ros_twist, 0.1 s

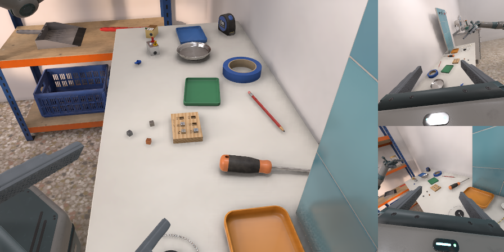R 597 -394 192, 52 80 -30, 69 -60 -41, 123. L 599 417 262, 45 -88 -14, -89 -43 -18, 128. Camera 660 -626 473, 8 76 -64, 99 -12 -2

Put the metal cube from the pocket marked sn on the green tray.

right_twist: {linear: {x: 0.032, y: 0.055, z: -0.019}, angular: {x: -0.11, y: 0.16, z: -0.09}}
right_gripper: {position: 0.083}
left_twist: {linear: {x: 0.000, y: 0.000, z: 0.000}, angular: {x: 0.00, y: 0.00, z: 0.00}}
left_gripper: {position: 0.128}
